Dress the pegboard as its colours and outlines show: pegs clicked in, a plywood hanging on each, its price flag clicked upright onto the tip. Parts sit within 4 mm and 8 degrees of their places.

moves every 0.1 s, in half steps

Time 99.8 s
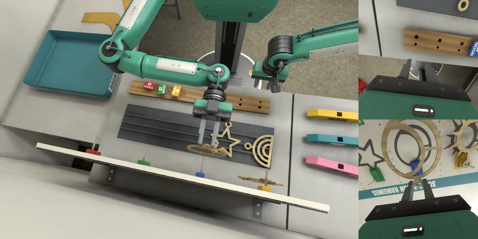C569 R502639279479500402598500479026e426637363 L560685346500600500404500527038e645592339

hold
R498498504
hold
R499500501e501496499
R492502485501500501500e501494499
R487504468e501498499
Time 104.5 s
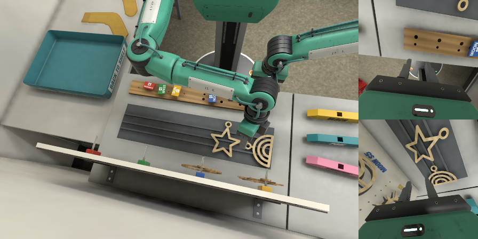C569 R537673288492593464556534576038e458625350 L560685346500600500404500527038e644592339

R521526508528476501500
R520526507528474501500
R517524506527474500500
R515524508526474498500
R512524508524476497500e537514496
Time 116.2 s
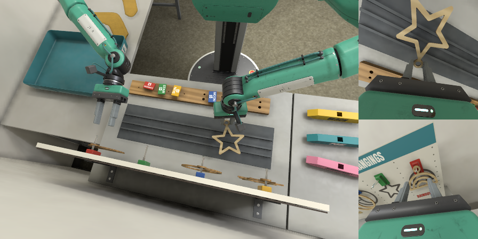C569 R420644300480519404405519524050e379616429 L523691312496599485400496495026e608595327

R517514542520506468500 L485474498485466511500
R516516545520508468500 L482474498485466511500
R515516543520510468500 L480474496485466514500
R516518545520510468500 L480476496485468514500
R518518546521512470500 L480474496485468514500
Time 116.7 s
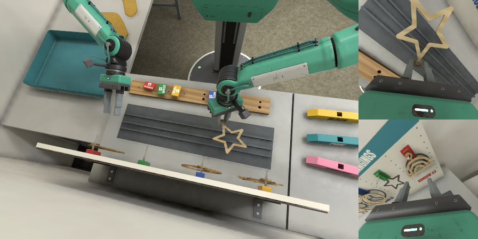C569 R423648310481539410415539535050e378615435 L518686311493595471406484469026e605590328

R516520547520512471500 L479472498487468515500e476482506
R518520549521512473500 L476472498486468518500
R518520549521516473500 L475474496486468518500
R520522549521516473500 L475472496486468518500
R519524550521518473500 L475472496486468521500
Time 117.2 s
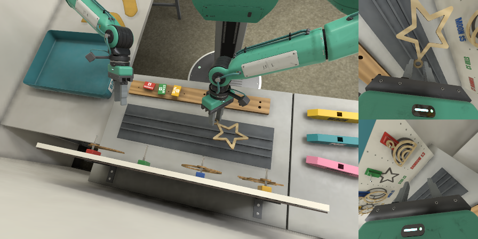C569 R427654324484562423435552555050e378615439 L511678309490589455425464444026e599586330

R518522549521518475500 L475472496486470521500
R518522549521518475500 L472472496486470521500
R519524548522520477500e500490500 L472470496488472522500
R518524549522522477500 L472470496489472524500
R519522548524522478500 L472470496488472525500e471496504
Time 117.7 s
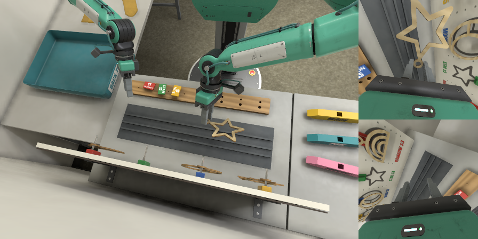C569 R431661337487579439459551575050e377614441 L503671307487581442452444433026e593585330

R519524548524522478500 L470472497488474525500
R516524545522524480500 L469472496488474525500
R516524545522524483500 L471472494489474526500
R517524542522524483500 L473472495489474526500
R517524539523526484500 L472472496487476528500
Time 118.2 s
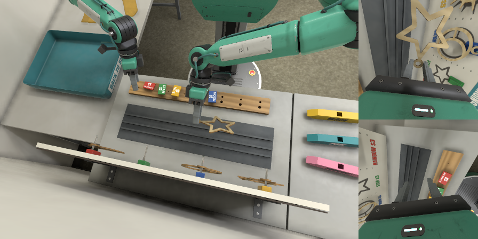C569 R435668349492591459486539591050e377614440 L494664306485570431484429431026e586585331

R515522537525526486500 L469472496487478528500
R514522536525526486500 L471472494489478529500
R511522533523526487500 L471472494489478529500
R511522530525528488500 L471472494489478532500e470508503
R512522527524528491500e504492475 L472472496489480532500
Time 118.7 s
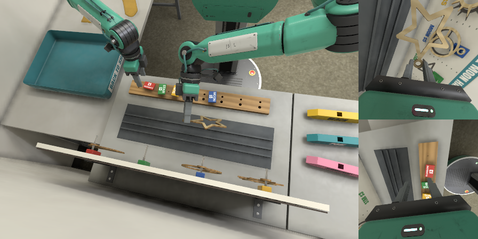C569 R438674358496598482513518597050e378614436 L485657304483558421518423439026e579587331

R510522526524526491500e504492478 L473472495489482532500
R509524522522524494500 L473474495489482532500
R506526516517520495500 L473476495489482532500
R505530509510512496500 L472474493490484534500
R504530504504504499500 L475476493490486534500
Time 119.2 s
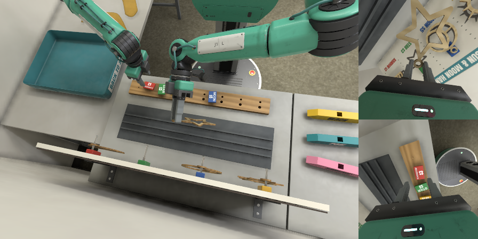C569 R440682362500600500533500594050e379614432 L477650302481545413550428452026e572591331

R503520503 L478476493490486534500
L478476493489486535500
L478478493490488536500e474520502
L478478493490490536500
L480480493490490536500
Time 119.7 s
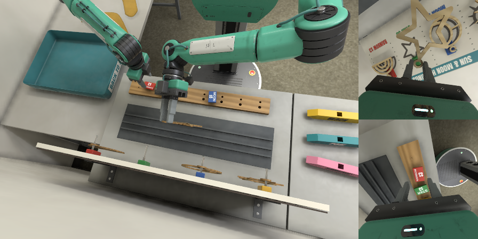C569 R440685363500600500533500594050e379615431 L470645300480530407576445466026e567596331

L482480492490490536500
L483480491490492536500
L485482492490494536500e482522501
L486484494490494536500
L486484494490496536500
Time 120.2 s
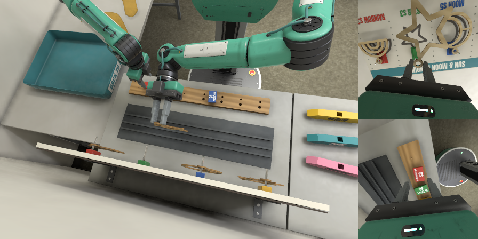C569 R440685363500600500533500595050e379615431 L465640297479515403593471476026e563602331

L488484490490496536500
L489486488490498536500
L489488483492498532500e489526500
L491490476493500525500e490516501
L491494470495500513500
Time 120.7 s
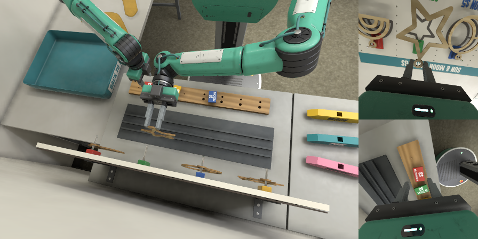C569 R440685363500600500533500595050e379615431 L461637293479501402598498479026e560608331

L494496467498500504500
L498496480
hold
hold
hold
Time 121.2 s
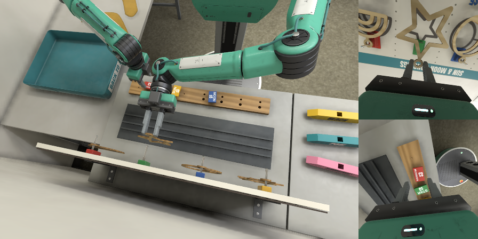C569 R440685363500600500533500595050e379615431 L460637288479500402598500479026e560610330

hold
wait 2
L499504484
L496510466500498500500
L493510457e487512504
L492504456
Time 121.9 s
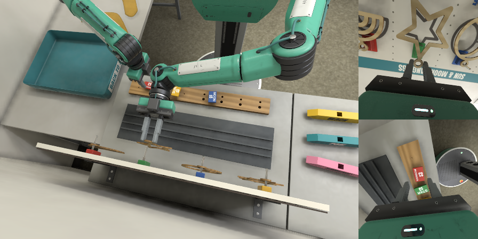C569 R440685363500600500533500595050e379615431 L459639282480500402598500480026e559612331

L493496457
L496498463
L498502474
L499504487
R501498501 L500504494
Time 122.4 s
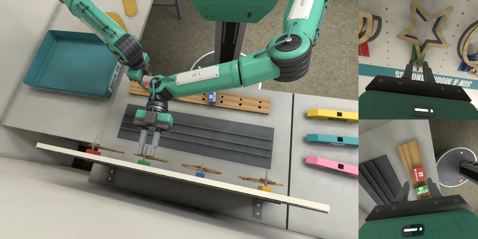C569 R440685363500600500533500595050e379615431 L457640273480500402598500480026e558614331

hold
L503498503
hold
R501502501 L503498503500500500516
R500518506
R498538507
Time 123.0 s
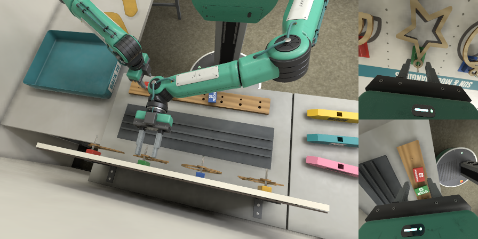C569 R440686363500600500533500595050e379615431 L457640273480500402598500480042e558614331

R498548507
R498546504e502506490
R500538503
R504530502
R504518502
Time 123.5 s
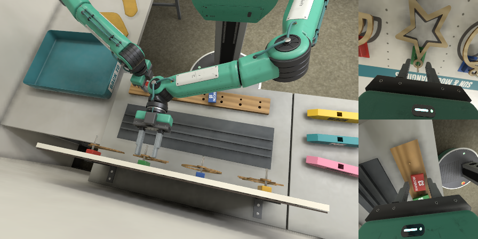C569 R439698364500600500533500595050e379618430 L457640273480500402598500480042e558614331

hold
hold
R503496503500500500460
R501498501500500500460
R501498501500500500460
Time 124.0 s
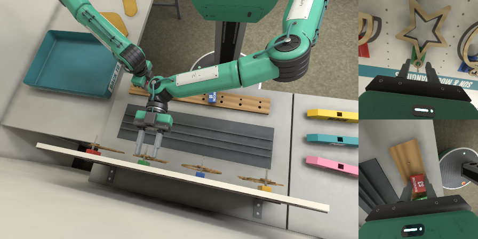C569 R439699364500600500533500595033e379618430 L457640273480500402598500480042e558614331

hold
hold
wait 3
R503474500496500501500 L509498527
R502450496491500502500 L513498553500500497500e503488500
R500442489480500505500 L517500569505500490500e504478502
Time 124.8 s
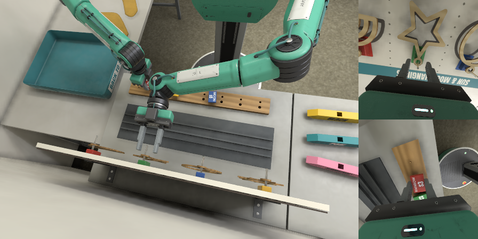C569 R439695363500600498533502595033e378617432 L457641276480500402598500480042e558613331

R497448481470498506500 L517504569512500481500
R493448471464496508500 L513508559517502474500
R493448463463496510500 L511512544520504468526
R492448459461498511500 L511514539521504467500
R492446456460498510500 L511516542521504467500e500476506
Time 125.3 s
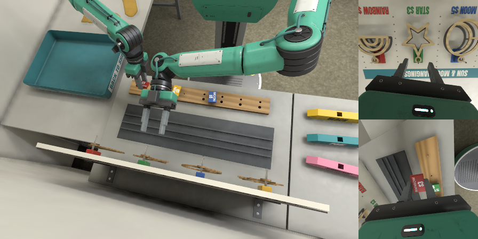C569 R437680355493594466529534589033e377617440 L461643292480520404595479476065e561607331

R491444454460498510500 L509516546523506468500
R489442450460498510500 L509516549523510468500
R490442447461496511500 L511518547523510468500
R490442444461496511500e501496501 L512520549521512470500
R487442444463498510500e501494499 L511522550521514470500
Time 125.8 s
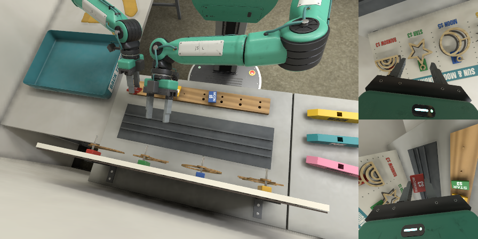C569 R434666341486575436522566572033e377617443 L463649304482544412582458462068e561602332

R487442444463498510500 L512522551521514470500
R488446443461498511500 L510522553523514471500e496492504
R488448443461498511500 L510524553523516471500e497494503
R488450446461498511500 L510524553522518474500e500500500
R488450446461500511500 L513526553522518474500e501504499
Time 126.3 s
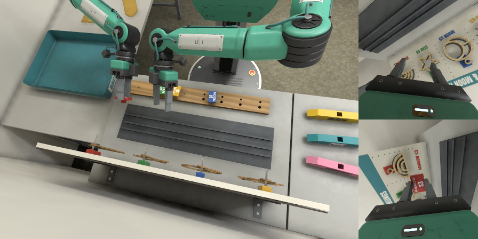C569 R430652325482547414514588545033e377617441 L465655318484565426562448442068e561600332

R490454447461500511500 L513524553522520474500
R491458451461498511500 L512526551524520476500
R492462456463498513500 L511526550524522478500
R491466457463500513500 L511526550524522478500
R491472454467500511500 L512526549524524478500
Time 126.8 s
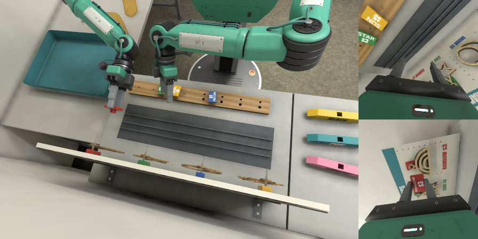C569 R426642311479513403504599513033e378620434 L468663331488582444537451421068e561603331

R492480453473500509500 L512526549525524480500
R495488459e507500464 L511526544523524481500
R496494466496500501500e507494469 L509524543523526484500e497518497
R498494480 L509524543525528486500
L510524540525526486500
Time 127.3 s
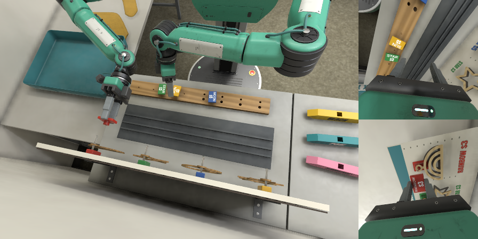C569 R424639301479500402500600500033e379621426 L470670343493594466509467406068e561608330

L508524536525526486500
L507524534526528487500
L507524531526528490500
L507524526526528493500
L507524523524526494500
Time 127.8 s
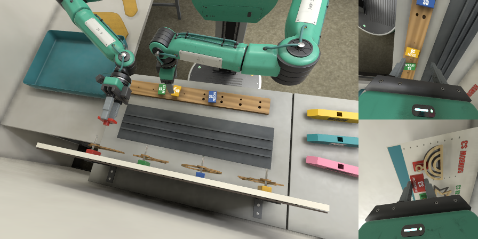C569 R424640301479500402500600500033e379621427 L472677351498600490482490402068e562617329

L506528519520522495500
L505532512511512498500
L504532504
L504522502
hold
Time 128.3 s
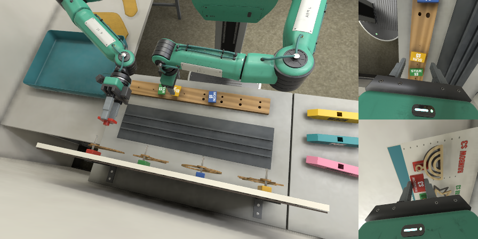C569 R424640301479500402500600500033e379621427 L472685354500600500472500404068e562624328

L501498501
hold
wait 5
R489498494
R475498485499500501500
R473498479
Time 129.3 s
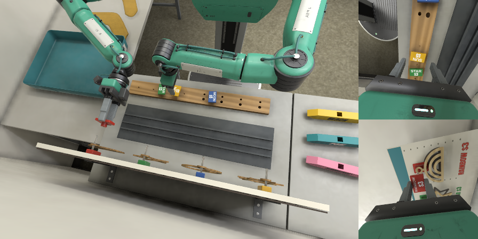C569 R422640300479500402500600500033e379621427 L472685354500600500472500404068e562624328

R478498476
R488496475
R497496476
R498496477
R498496480
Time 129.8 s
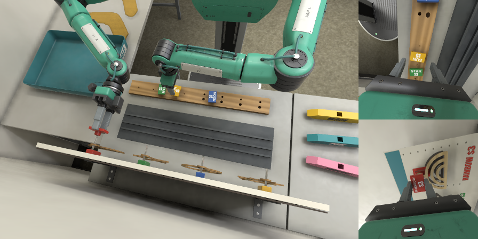C569 R417640292479500402499600500033e380622423 L472685353500600500472500404068e562624328

R499496487
hold
hold
hold
R502498496
R499498490e503494489
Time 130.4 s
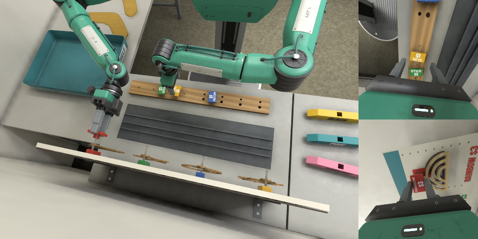C569 R417640290479500402499600500033e380622422 L472685354500600500472500404068e562624328

R499496487 Le496496501
R498496483
R495496477
R494496473
R493496471
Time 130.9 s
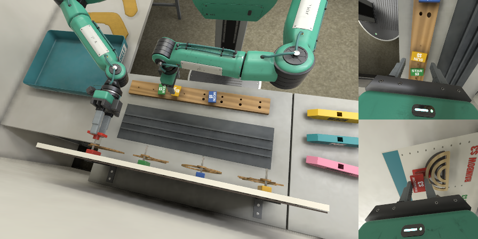C569 R417640290479500402500600500033e381620420 L472684354500600500472500404068e562624329

hold
hold
hold
R495496483
R498496491
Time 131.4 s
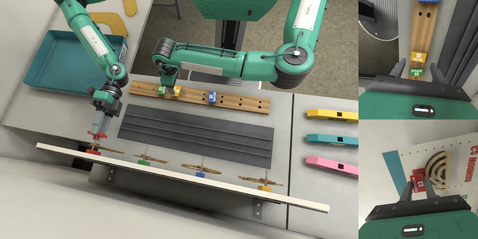C569 R417640289479500402500600500033e381620420 L472685354500600500472500404068e562624328

R500496500
R503496506
R504496507
hold
hold
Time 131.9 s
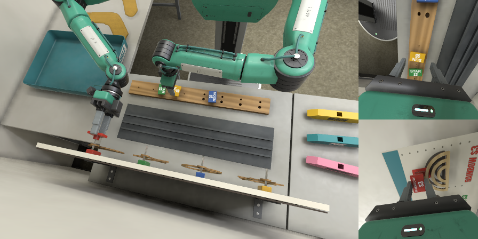C569 R417640289479500402500600500033e380620421 L472685353500600500472500404068e562624328

R504496504500500500516 L500518506500502500500
L498538507
R504496507 L500548506
L500544503
L501540501
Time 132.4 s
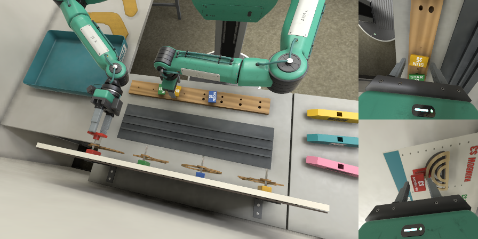C569 R417640290479500402500600500049e380620422 L471695354500600500471500404068e561629329

L501530501
L503516503
L503504503
hold
L503496500500500500460
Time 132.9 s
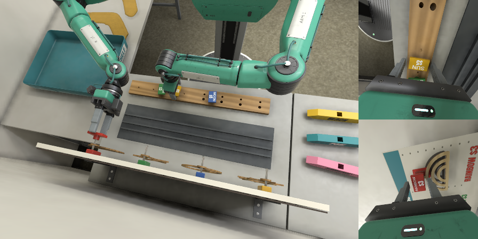C569 R417640290479500402500600500049e380620422 L472699354500600500471500404067e561632329

L503498500500500500460
L501498501500500500460
L501498501500500500490
L503498503500500500490
L503498503500500500490
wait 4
